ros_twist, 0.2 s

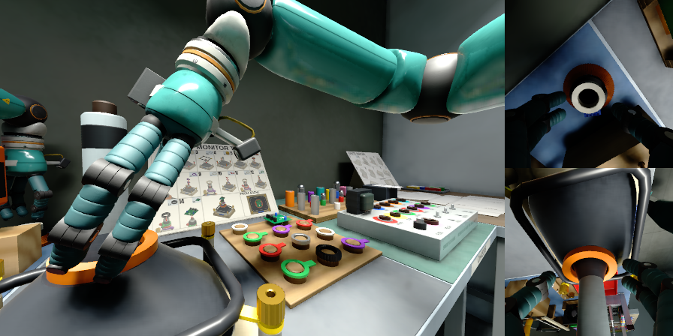R 345 86 141, -12 45 -88, -97 -25 0, 79, tips 0 -49 146, 12 48 147, -12 48 147. L 635 466 78, 0 1 -100, -31 -95 -1, 54, tips 0 36 145, 12 -35 147, -12 -35 147. Base. Head -7 2. Camera 183 -11 197, 99 -12 -4, -12 -99 0

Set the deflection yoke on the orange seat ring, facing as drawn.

right_twist: {linear: {x: 0.019, y: -0.055, z: 0.091}, angular: {x: 0.00, y: 0.00, z: 0.00}}
right_gripper: {position: 0.074}
right_thumb: {thumb_x: 0.000, thumb_y: 0.028, thumb_z: 0.000}
right_index: {index_x: 0.000, index_y: -0.018, index_z: 0.000}
right_middle: {middle_x: 0.000, middle_y: -0.022, middle_z: 0.000}
left_twist: {linear: {x: 0.005, y: -0.002, z: -0.085}, angular: {x: 0.00, y: 0.00, z: 0.00}}
left_gripper: {position: 0.054}
left_thumb: {thumb_x: 0.000, thumb_y: 0.000, thumb_z: 0.000}
left_index: {index_x: 0.000, index_y: 0.000, index_z: 0.000}
left_middle: {middle_x: 0.000, middle_y: 0.000, middle_z: 0.000}
cmd_vel: {linear: {x: 0.000, y: 0.000}, angular: {z: 0.00}}
head: {pan: 0.00, tilt: 0.00}
